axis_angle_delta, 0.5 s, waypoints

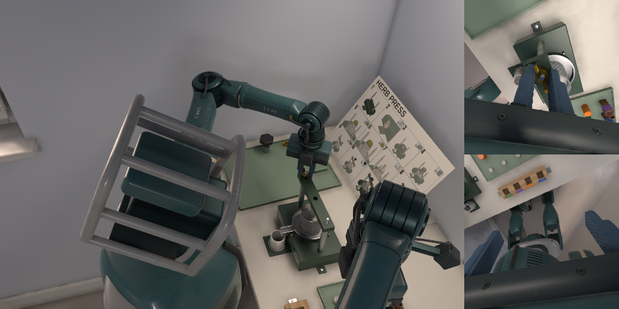R 326 -132 512, 0 0 -100, 0 -100 0, 110. L 363 375 205, 1 -1 -100, 91 -41 1, 18. Base. Camera 121 -436 1151, 3 69 -73, 100 -6 -1

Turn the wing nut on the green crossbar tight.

right position: 0.0 0.0 0.1
left rotation: 0.01 -0.02 -1.00 21.6; gripper: 0.7
base: 0.0 0.0 0.0
